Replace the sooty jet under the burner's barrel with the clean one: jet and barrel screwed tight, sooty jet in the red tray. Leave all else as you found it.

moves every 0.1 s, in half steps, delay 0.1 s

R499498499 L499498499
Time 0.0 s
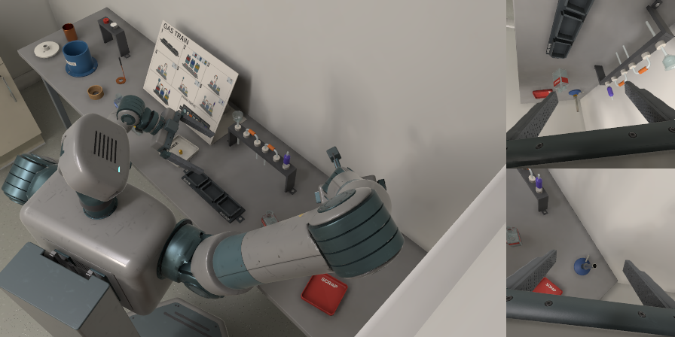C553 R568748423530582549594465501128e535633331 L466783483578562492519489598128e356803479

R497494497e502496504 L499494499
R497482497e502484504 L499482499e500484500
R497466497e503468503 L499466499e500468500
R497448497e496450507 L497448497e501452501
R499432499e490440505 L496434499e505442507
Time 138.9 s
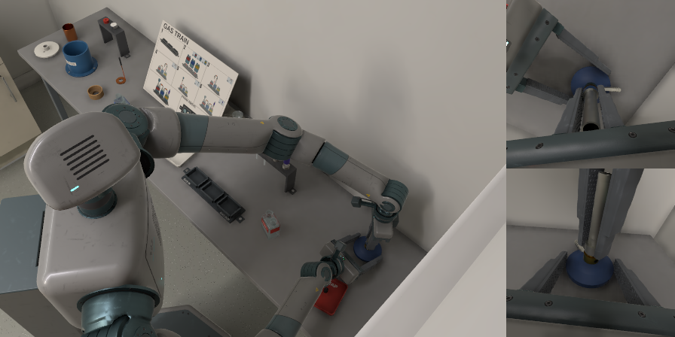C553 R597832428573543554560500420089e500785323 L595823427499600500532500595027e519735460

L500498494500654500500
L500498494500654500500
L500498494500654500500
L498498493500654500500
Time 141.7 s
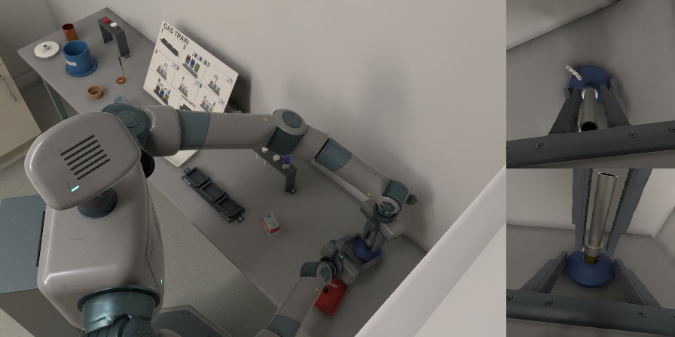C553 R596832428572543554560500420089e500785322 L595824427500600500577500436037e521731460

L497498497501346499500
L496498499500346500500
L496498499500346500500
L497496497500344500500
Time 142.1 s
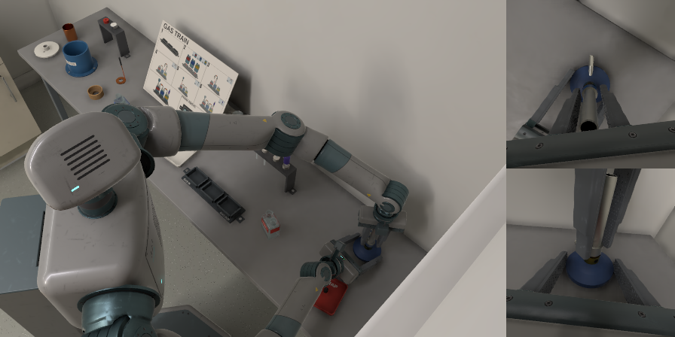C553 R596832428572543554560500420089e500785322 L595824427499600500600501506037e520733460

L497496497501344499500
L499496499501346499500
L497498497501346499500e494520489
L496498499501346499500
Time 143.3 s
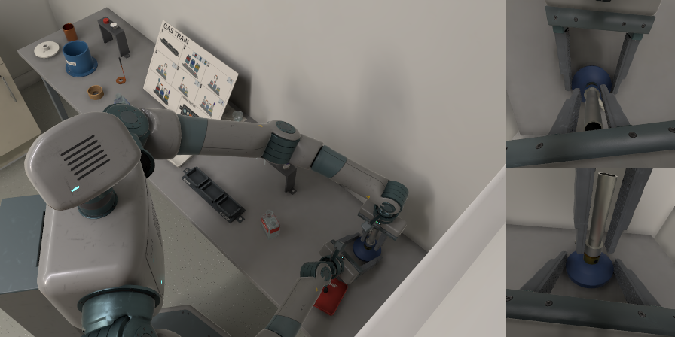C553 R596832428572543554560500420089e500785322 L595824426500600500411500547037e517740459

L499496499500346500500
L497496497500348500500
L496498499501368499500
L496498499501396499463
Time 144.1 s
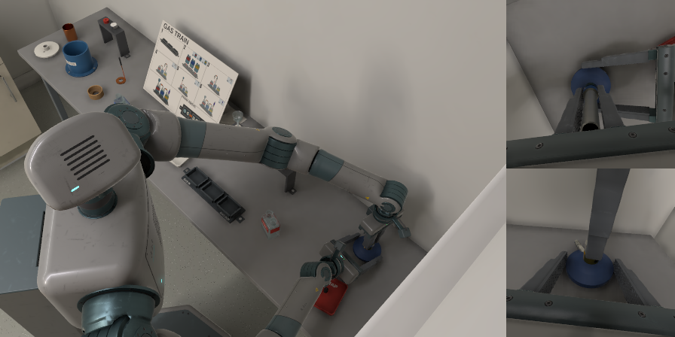C553 R596832428572543554560500420089e500785322 L595824427500600500419500441027e516744457

L499498499500542500500
L499498499500588500500
L499498499500626500500
L497498500500644500500
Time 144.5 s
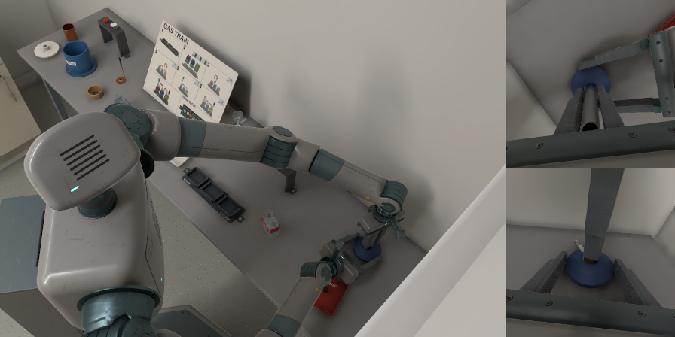C553 R596832428572543554560500420089e500785323 L595824426500600500401500484027e517742458

L499498499500650500500
L499498499501652501500
L499498499501652501500
L499498499500654500500
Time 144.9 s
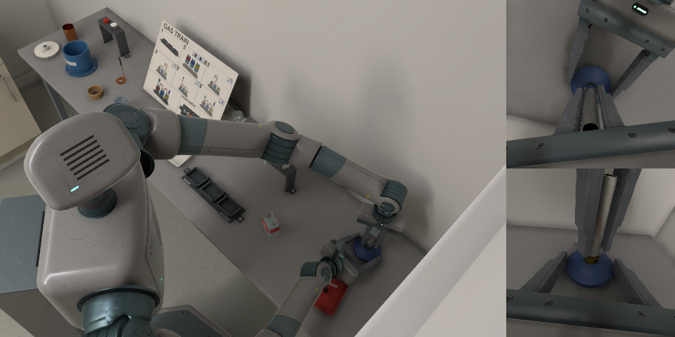C553 R596832428572543554560500420089e500785323 L595824427500600500422500563027e518739459

L499498499500654500500
L499498499500654500500
L500498497500654500500
L500498497500654500500e507492490
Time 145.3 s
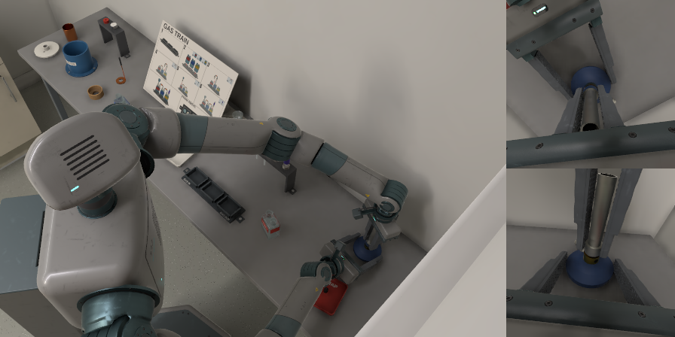C553 R596832428573543554560500420089e500785323 L595824427500600500486500599027e519736460

L500498497500654500500
L500498497500652500500
L500498497500652500500
L500498494500654500500
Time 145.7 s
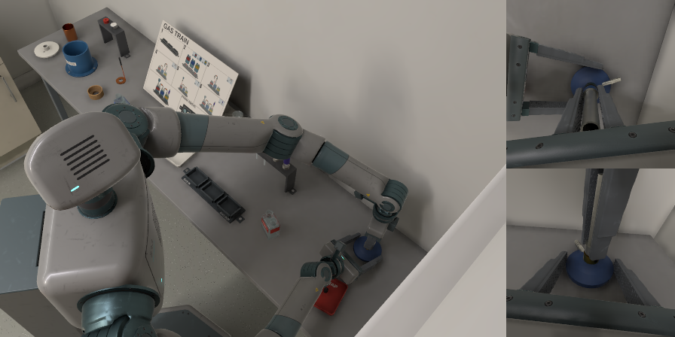C553 R596832428573542554560500420089e500785323 L595824427499600500565500576027e519735460

L500498494500654500500
L500498494500654500500
L498498493500654500500
L497498494500654500500
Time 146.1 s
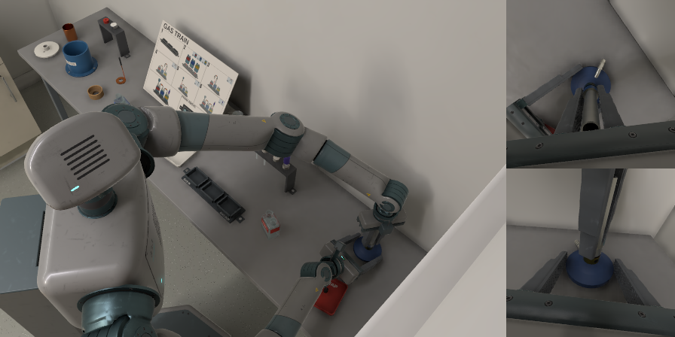C553 R596832428573542554560500420089e500785322 L595824427500600500600500500027e520733460

L497498494500654500500
L497498494500654500500
L497498494500654500500
L497498494500654500500
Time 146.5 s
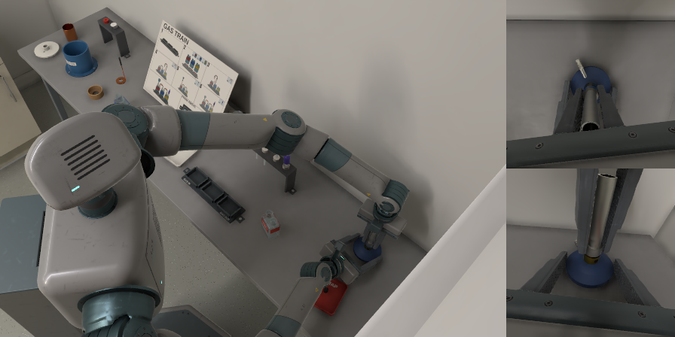C553 R596832428573543554560500420089e500785322 L595824427500600500566500425027e521731461

L496498496500652500500
L496498496500618500500
L496498496500572500500
hold
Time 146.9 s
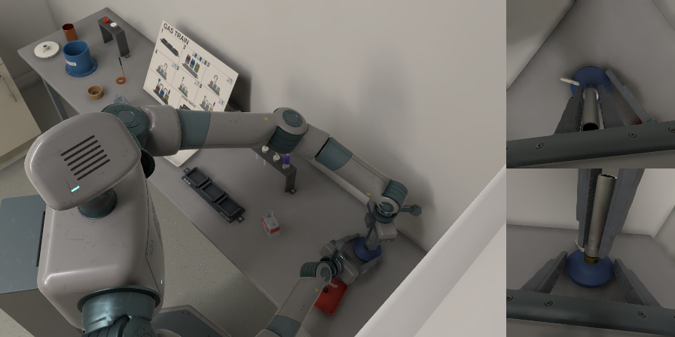C553 R596832428572543554560500420089e500785322 L595824427500600500503500400027e521729461

L497498497
hold
hold
hold
L497498497500500500510
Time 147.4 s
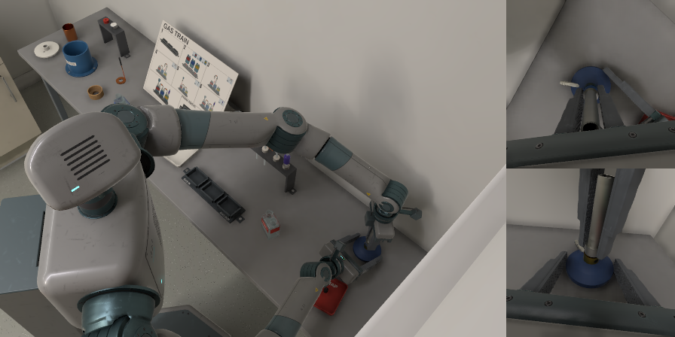C553 R596832428572543554560500420089e500785322 L595824427500600500498500400027e521729461

hold
hold
hold
L497496500500486500500
L497496500500444500500
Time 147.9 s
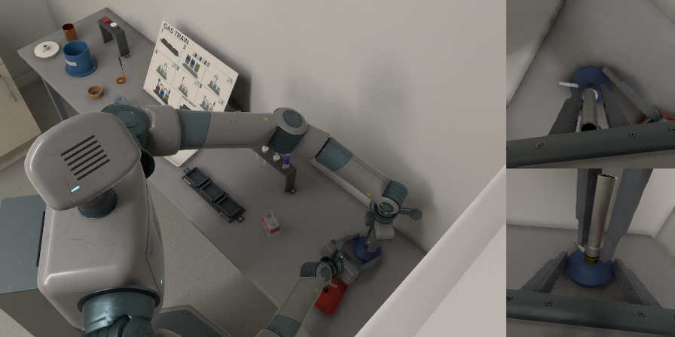C553 R596832428572543554560500420089e500785322 L595824426500600500498500400037e521729461

L497498500500398500500
L496498499500366500500
L497498497500352500500
L497496497500348500500
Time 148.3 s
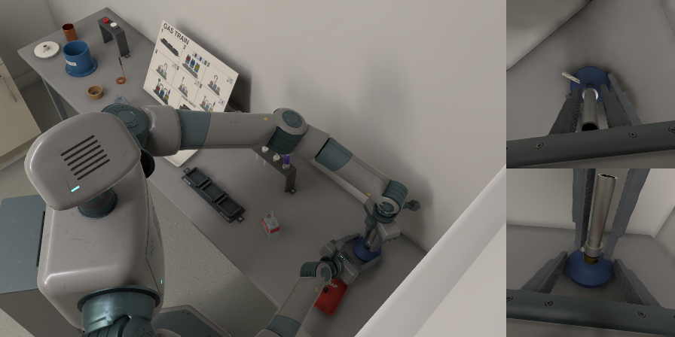C553 R596832428572543554560500420089e500785322 L595824426500600500558500419037e521730461

L499496499500346500500
L497496500501346499500e497518489
L497498497501344499500
L496498499500344500500
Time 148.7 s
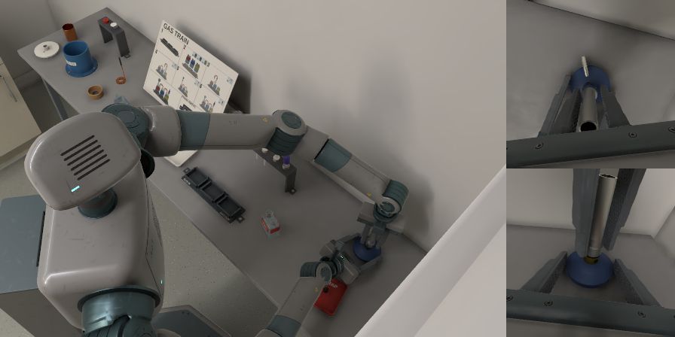C553 R596832428572543554560500420089e500785322 L595824427500600500600500491037e520733460

L497498497500344500500
L499496499500346500500
L497498497501346499500
L496498499501346499500
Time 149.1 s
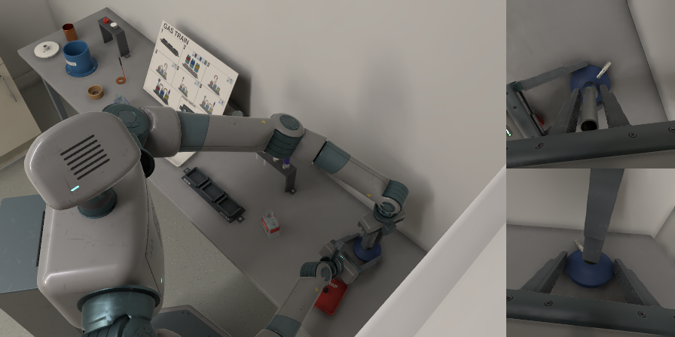C553 R596832428572543554560500420089e500785322 L595824427499600500578500562037e520735459

L496498499501346499500
L499496499501346499500
L499496499501346499500
L497498497500344500500
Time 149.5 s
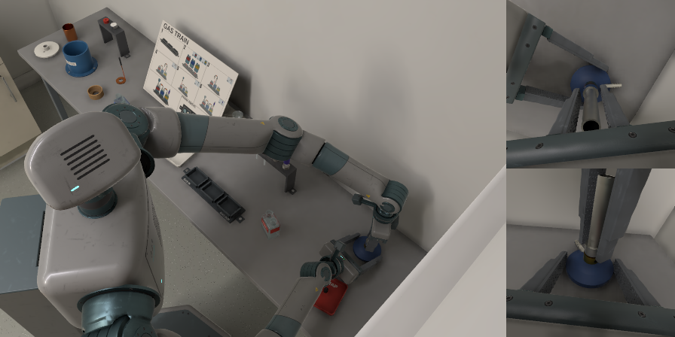C553 R596832428572543554560500420089e500785322 L595824427500600500493500600037e519737459

L496498499500344500500
L496498499501344499500
L499496499501346499500
L497496497501346499500
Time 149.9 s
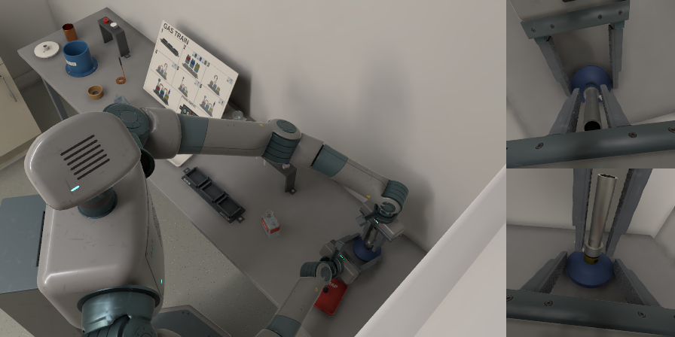C553 R596832428572543554560500420089e500785322 L595824427500600500419500559037e518739458

L497496497501346499500
L496498499500346500500e495524482
L497498500500352500500
L497498500500376500500
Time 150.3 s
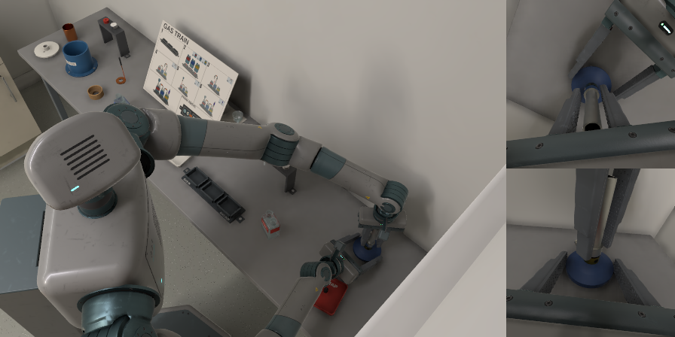C553 R596832428572543554560500420089e500785322 L595824426500600500402500478037e517742457

L497498500501408499463
L497496497501446499500
L497498497
L499498499500490500500
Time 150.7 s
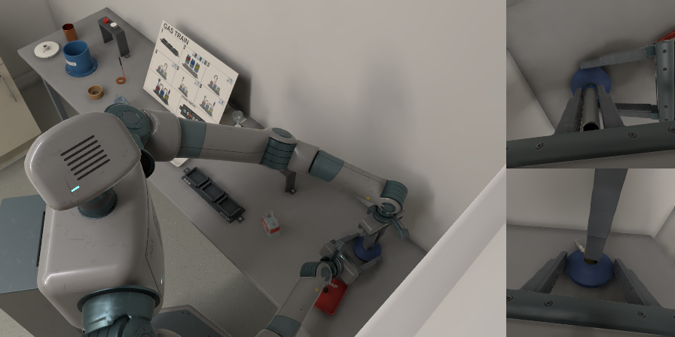C553 R596832428572543554560500420089e500785322 L595824427500600500419500442027e516744457

L499498499500510500500
L497498497500556500500
L497498497500602500500
L499498499500634500500
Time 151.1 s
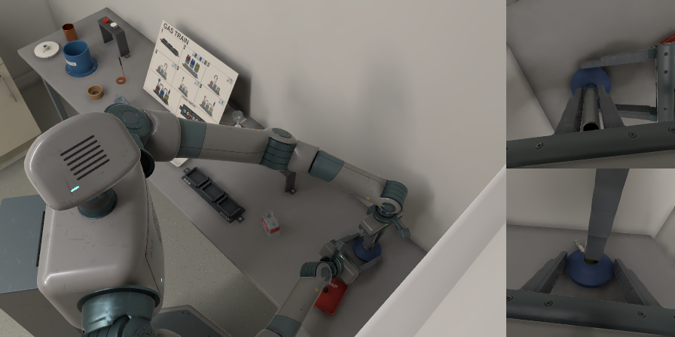C553 R596832428572543554560500420089e500785322 L595824427500600500411500454027e516743457

L499498499500646500500
L499498499500650500500
L499498499500652500500
L499498499500652500500
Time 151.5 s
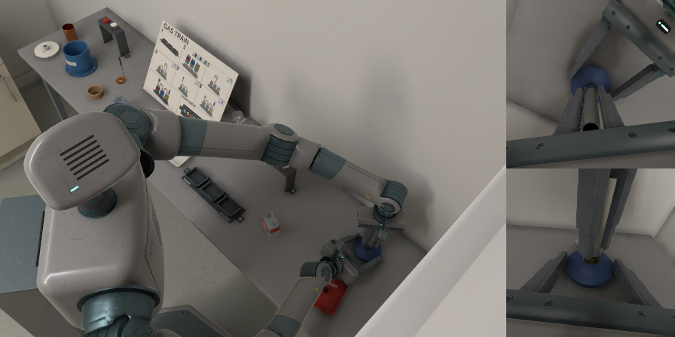C553 R596832428572543554560500420089e500785323 L595824426500600500405500532027e517740458

L499498499500652500500
L499498499500652500500
L500498497500654500500
L500498497500654500500
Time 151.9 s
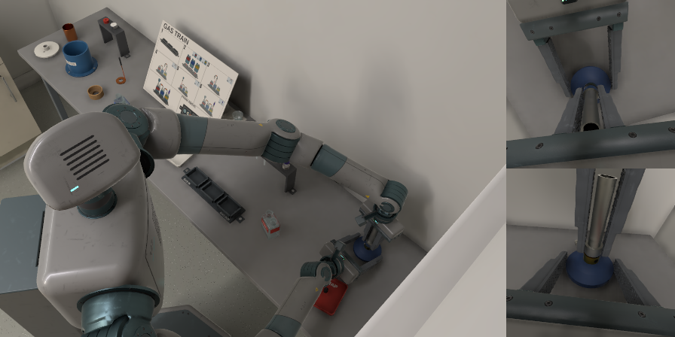C553 R596832428573543554560500420089e500785323 L595824427500600500471500596027e518737460

L500498497500654500500
L500498497500654500500
L500498497500652500500
L500498497500652500500
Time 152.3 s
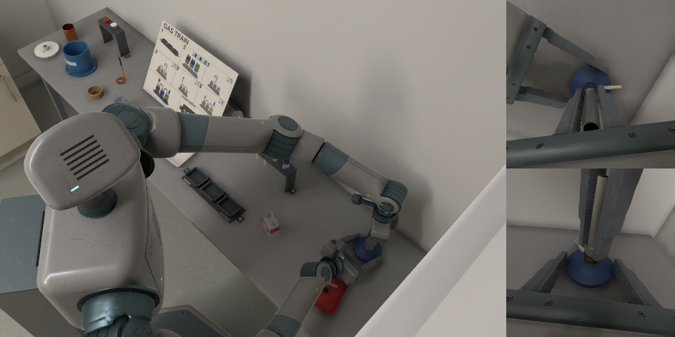C553 R596832428573543554560500420089e500785323 L595824427500600500545500590027e519735460

L500498494500652500500
L500498494500654500500
L500498494500654500500
L500498494500654500500
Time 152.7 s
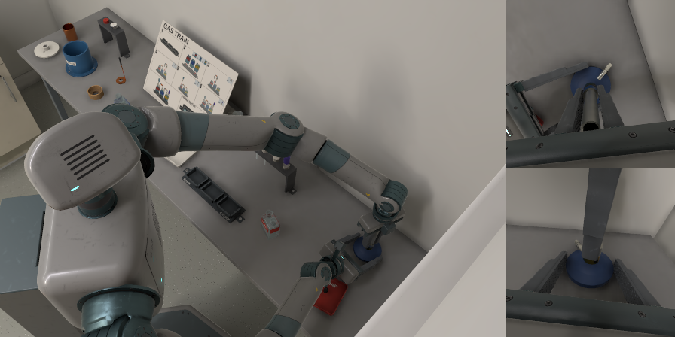C553 R596832428573543554560500420089e500785322 L595824427500600500599500515027e520733461

L498498496500654500500
L497498494500654500500
L497498494500654500500
L497498494500654500500
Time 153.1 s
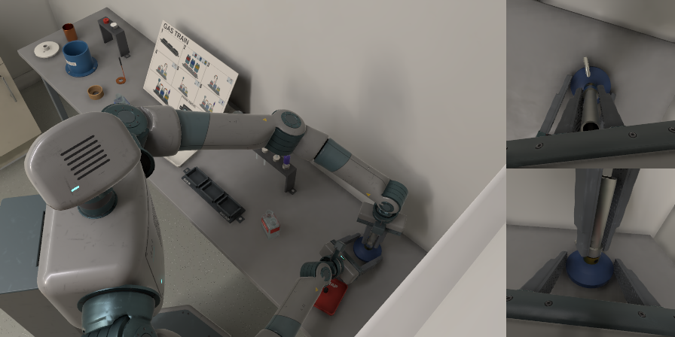C553 R596832428573543553559500419089e499785323 L595824427500600500577500436028e521731461

L497498497501656501500
L499498499500648500500
L499498499500608500500
L499496499500562500500
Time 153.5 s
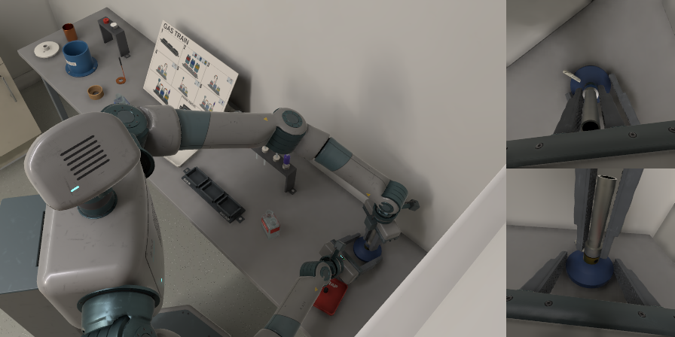C553 R596832428573543553559500419089e499785323 L595824427500600500509500400029e521729461

hold
hold
L497496497
hold
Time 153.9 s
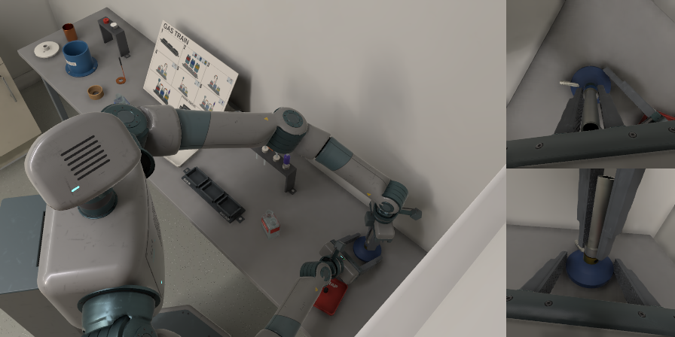C553 R596832428573543554559500420089e500785323 L595824427500600500498500400027e521729461

R497496500500498500527 L497496497500502500519
hold
hold
R498500496
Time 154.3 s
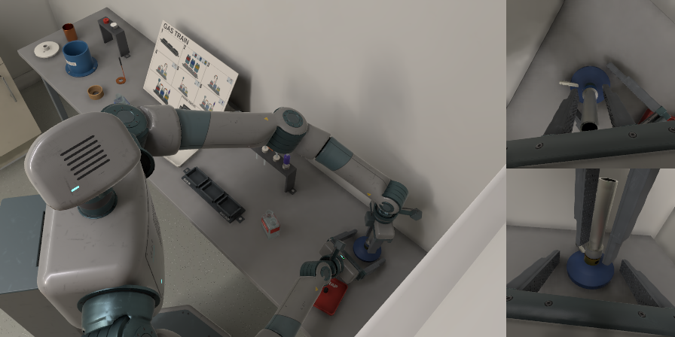C553 R596832428572543554560500420116e500785322 L595824426500600500497500400046e522729461

R495492493 L497488500500496500500
R487478485 L499468499500488500500
R473458476 L499436499500474500500
R456442462500500500503 L497402497500462500500e505458524
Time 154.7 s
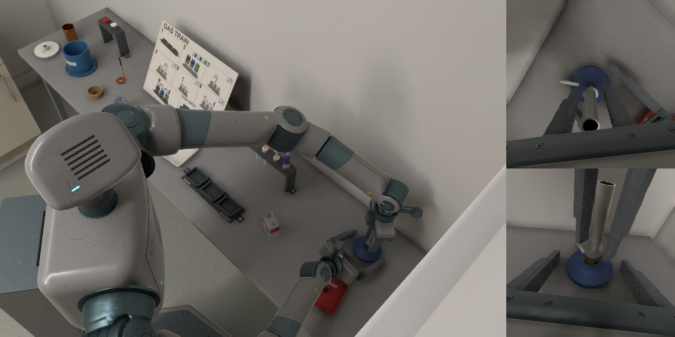C553 R595830426572543554560500420116e500785319 L595820427500600500503500400046e522727462

R443426453501500499504 L496376499501452499500e503450532
R428418445 L497360497501446499500e506438529
R425420442 L493356499500442492516e495436547
R425430445 L483362498498444479500
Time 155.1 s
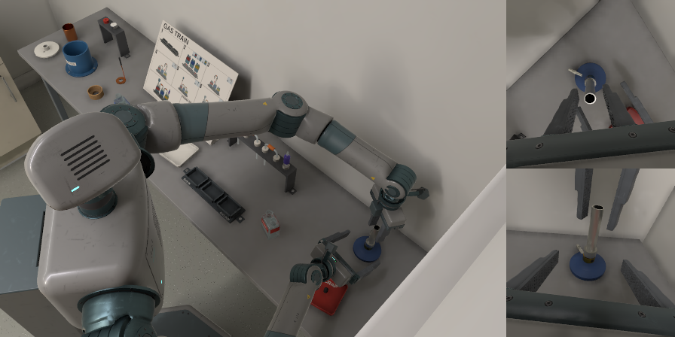C553 R583816417573542554560500420120e498788305 L595797426503600501535500406060e522718469

R435440449 L467376500496446466524
R444454460 L443396500492448458500
R458466469 L426416498490452458500
R472480483500500500500 L425438496487460464500
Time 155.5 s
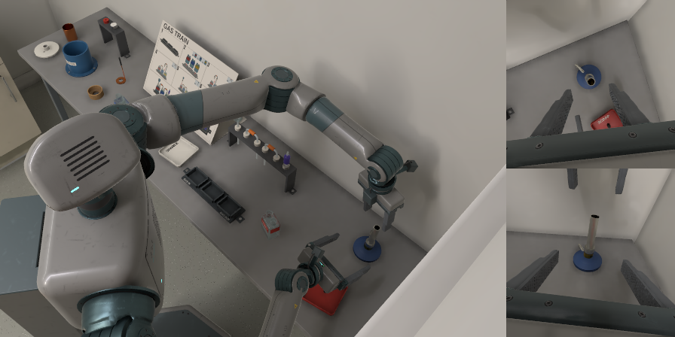C553 R575809411572542555560500420120e494789296 L588782427522597501556488418070e513711486

R487490491 L439458496489470474500
L460478496492482485500
R500498497
hold
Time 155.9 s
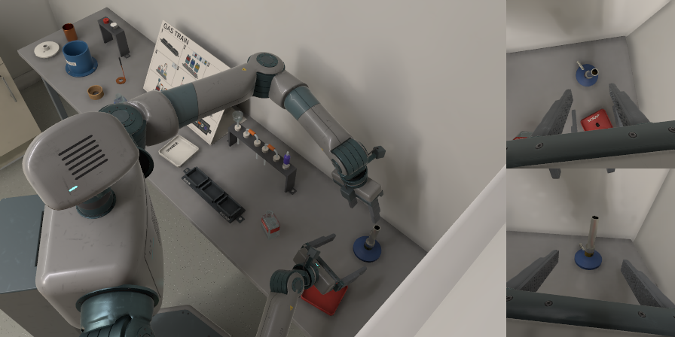C553 R574808411572542554560500420120e494789295 L581777426534594500564477427070e507711494

hold
hold
hold
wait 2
R499500499
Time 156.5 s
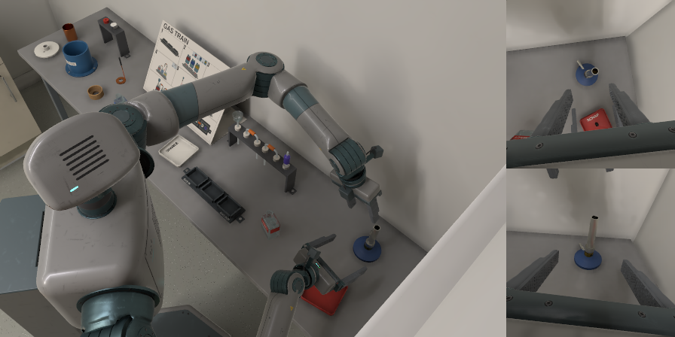C553 R574808410572542554560500420120e494789295 L580777426534594500565477427070e507711494

hold
hold
hold
hold
hold
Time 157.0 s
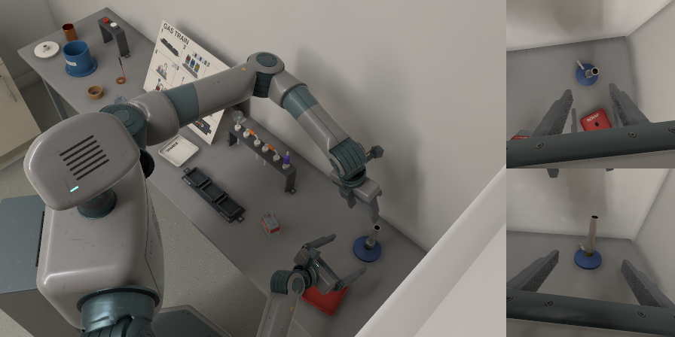C553 R574809410572542554560500420120e494789295 L581777426534594500565477427070e507711494

hold
hold
hold
hold
